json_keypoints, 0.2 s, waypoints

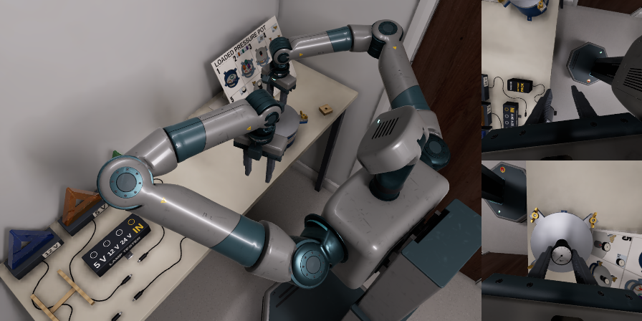R 622 -202 162, 0 0 -100, 99 11 0, 48. L 338 136 328, 0 0 -100, -89 -46 0, 50. Base. Camera -99 546 1189, 47 -37 -80, -63 -78 -1
{"right": {"points": [621.5, -202.1, 281.8, 587.9, -205.7, 161.7, 655.8, -197.9, 161.9]}, "left": {"points": [337.9, 135.9, 448.3, 306.9, 119.9, 328.2, 369.3, 151.8, 328.3]}, "base": [0.0, 0.0, 0.000]}

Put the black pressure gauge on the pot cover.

{"right": {"points": [621.3, -202.4, 278.6, 592.5, -205.4, 158.5, 650.7, -198.8, 158.7]}, "left": {"points": [337.9, 136.0, 448.1, 306.9, 120.0, 328.1, 369.3, 151.9, 328.2]}, "base": [0.0, -0.1, 0.000]}
